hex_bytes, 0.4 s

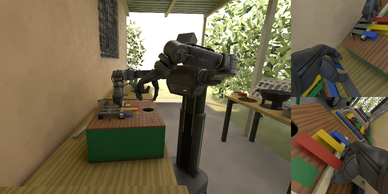R -146 276 825, 2 100 4, 11 4 -99, 24, tips 13 14 90, 13 65 92, 5 36 62, -8 34 56, -18 33 49. L 10 144 543, 0 100 1, 99 0 -15, 41, tips 13 -12 104, 20 -66 105, 6 -65 105, -8 -34 55, -18 -32 50. Base. Camera 1318, 0 25 97, 100 -2 0

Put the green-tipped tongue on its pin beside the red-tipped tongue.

8476B76FD80280280EB1E8008008008008008008008008008008008007FD7F480A8008008008008008007E4800800800800800800800800800800800800800800800800800800
